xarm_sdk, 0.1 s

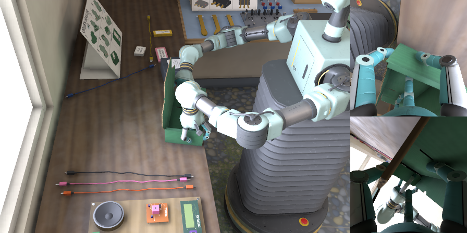R 558 -58 853, 21 85 -49, -98 19 -9, 80, tips 0 -48 147, 41 24 147, -41 24 147. L 515 134 842, -16 -3 -99, 73 67 -14, 46, tips 0 25 144, 33 -20 146, -26 -14 150. Base. Camera 692 1113 1892, -7 -72 -69, -100 7 3
right.set_servo_cartesian([557.8, -57.9, 853.0, -169.4, 60.2, -91.7])
right.set_gripper_position(477)
right.move_thumb(0.0, -48.0, 146.7)
right.move_index(41.4, 24.0, 146.7)
right.move_middle(-41.3, 24.2, 146.8)
left.set_servo_cartesian([515.1, 133.9, 842.4, -172.1, -5.0, 132.1])
left.set_gripper_position(278)
left.move_thumb(0.0, 25.0, 144.2)
left.move_index(33.3, -20.4, 146.4)
left.move_middle(-26.2, -13.8, 149.8)
base.move(0.0, 0.0, 0.0)

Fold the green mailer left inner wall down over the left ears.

right.set_servo_cartesian([556.7, -55.9, 840.3, -169.1, 60.5, -91.6])
right.set_gripper_position(615)
right.move_thumb(0.0, -46.8, 146.6)
right.move_index(76.4, 34.1, 141.7)
right.move_middle(-41.5, 24.4, 146.9)
left.set_servo_cartesian([515.7, 128.3, 843.0, -172.3, -4.8, 131.8])
left.set_gripper_position(273)
left.move_thumb(0.0, 31.7, 148.0)
left.move_index(35.7, -19.0, 146.8)
left.move_middle(-16.9, -9.9, 149.2)
